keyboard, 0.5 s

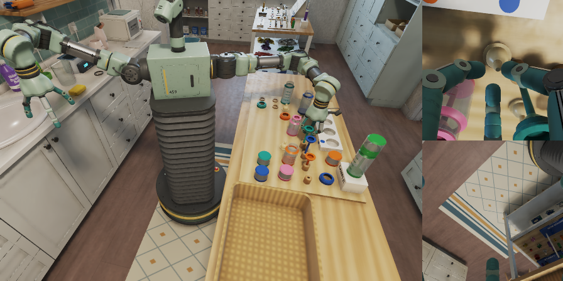R -580 478 664, 0 100 0, 99 0 11, 142, tips 0 -82 147, 71 41 147, -71 41 147. L 472 699 815, 0 100 1, 42 1 -91, 20, tips 0 19 146, 16 -8 146, -15 -8 145. Base. Camera 780, 0 68 73, 100 0 0

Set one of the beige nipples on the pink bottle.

L> e1 z4
